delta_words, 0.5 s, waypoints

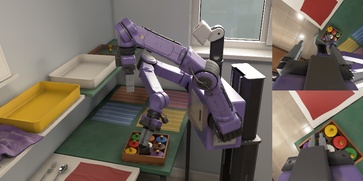R 6 830 1249, -39 82 -43, -75 -1 67, 14. L -45 478 1128, 0 100 0, -11 0 99, 94. Base. Camera 1709, -1 41 91, 100 3 0

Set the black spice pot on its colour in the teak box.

R down 10 close 14 L right 0 B500500500
